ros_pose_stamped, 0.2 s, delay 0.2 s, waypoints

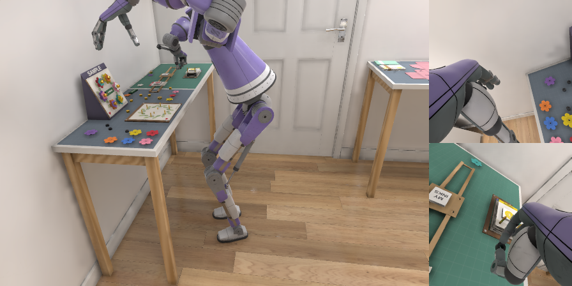R 198 -467 878, -2 -4 -100, -47 -88 5, 3, tips 18 33 106, 19 59 108, 6 45 64, -10 42 57. L 399 326 1180, 0 0 -100, -100 0 0, 96, tips 15 12 123, 21 -106 124, 4 -106 125, -13 -107 122. Base. Camera 214 1371 1346, -9 -87 -48, -99 13 -5
right_pose: {position: {x: 0.1979, y: -0.4666, z: 0.8775}, orientation: {x: 0.970, y: -0.241, z: -0.004, w: 0.022}}
right_gripper: {position: 0.0035}
right_thumb: {thumb_x: 0.0178, thumb_y: 0.0333, thumb_z: 0.1059}
right_index: {index_x: 0.0187, index_y: 0.0590, index_z: 0.1080}
right_middle: {middle_x: 0.0064, middle_y: 0.0447, middle_z: 0.0643}
right_ring: {ring_x: -0.0099, ring_y: 0.0423, ring_z: 0.0568}
left_pose: {position: {x: 0.3989, y: 0.3256, z: 1.1797}, orientation: {x: 0.707, y: -0.707, z: -0.001, w: 0.000}}
left_gripper: {position: 0.0960}
left_thumb: {thumb_x: 0.0150, thumb_y: 0.0120, thumb_z: 0.1231}
left_index: {index_x: 0.0211, index_y: -0.1057, index_z: 0.1242}
left_middle: {middle_x: 0.0040, middle_y: -0.1062, middle_z: 0.1253}
left_ring: {ring_x: -0.0125, ring_y: -0.1069, ring_z: 0.1215}
base: {forward: 0.0000, left: 0.0000, turn_left: 0.000}

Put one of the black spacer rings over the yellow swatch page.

right_pose: {position: {x: 0.1609, y: -0.4934, z: 0.8915}, orientation: {x: 0.948, y: -0.316, z: -0.006, w: 0.022}}
right_gripper: {position: 0.0000}
right_thumb: {thumb_x: 0.0183, thumb_y: 0.0352, thumb_z: 0.1045}
right_index: {index_x: 0.0193, index_y: 0.0552, index_z: 0.1063}
right_middle: {middle_x: 0.0064, middle_y: 0.0447, middle_z: 0.0642}
right_ring: {ring_x: -0.0099, ring_y: 0.0423, ring_z: 0.0567}
left_pose: {position: {x: 0.3980, y: 0.3248, z: 1.1789}, orientation: {x: 0.707, y: -0.707, z: 0.000, w: 0.000}}
base: {forward: -0.0001, left: -0.0001, turn_left: 0.000}
